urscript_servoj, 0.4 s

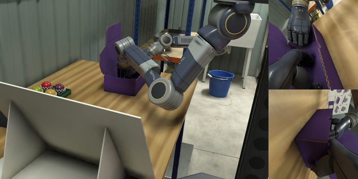R joints 67 45 -96 96 71 -38 -93, 523 -121 810, 73 6 -68, -8 100 1, 5, tips 9 38 123, 21 59 125, 5 58 124, -12 58 121, -28 59 109. L joints 28 38 -61 86 54 -72 -39, 481 17 797, 5 1 -100, -28 96 -1, 60, tips 14 -9 124, 21 -83 125, 4 -84 125, -13 -85 122, -27 -87 109. Torso joints 538. Base. Camera 30 1141 1280, 32 -87 -38, -93 -37 6
servoj([1.1749, 0.7783, -1.6774, 1.6801, 1.2381, -0.6564, -1.6165]) # right
rq_move(240) # right
set_thumb([0.009, 0.038, 0.123]) # right
set_index([0.021, 0.059, 0.125]) # right
set_middle([0.005, 0.058, 0.124]) # right
set_ring([-0.012, 0.058, 0.121]) # right
set_little([-0.028, 0.059, 0.109]) # right
servoj([0.4836, 0.6593, -1.0639, 1.4978, 0.9436, -1.2637, -0.6824]) # left
rq_move(96) # left
set_thumb([0.014, -0.009, 0.124]) # left
set_index([0.021, -0.083, 0.125]) # left
set_middle([0.004, -0.084, 0.125]) # left
set_ring([-0.013, -0.085, 0.122]) # left
set_little([-0.027, -0.087, 0.109]) # left
set_torso([0.538])
set_base([0.000, 0.000, 0.0000])

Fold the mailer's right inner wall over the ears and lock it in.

servoj([1.1446, 0.7600, -1.7035, 1.5815, 1.2917, -0.6071, -1.7007]) # right
rq_move(255) # right
set_thumb([0.015, 0.048, 0.120]) # right
set_index([0.020, 0.056, 0.123]) # right
set_middle([0.004, 0.056, 0.123]) # right
set_ring([-0.012, 0.057, 0.121]) # right
set_little([-0.027, 0.058, 0.109]) # right
servoj([0.4783, 0.6535, -1.0689, 1.4698, 0.9431, -1.2525, -0.6991]) # left
rq_move(98) # left
set_thumb([0.015, -0.009, 0.124]) # left
set_index([0.021, -0.084, 0.125]) # left
set_little([-0.027, -0.086, 0.109]) # left
set_torso([0.537])
set_base([0.000, 0.000, 0.0002])
